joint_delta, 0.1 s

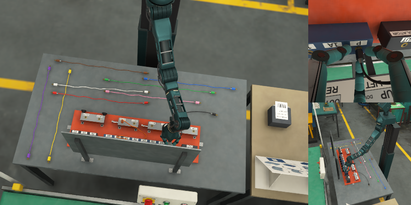R joints -23 39 52 -25 -101 -36, 596 166 101, 35 14 -93, 43 85 29, 30, tips 0 -28 155, 18 10 153, -18 10 153. Torso joints 825. Base. Camera 1124 29 1927, -39 1 -92, -13 99 6

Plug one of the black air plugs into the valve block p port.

R487520460476496523501t500500499i500500500m500500500 B500500500
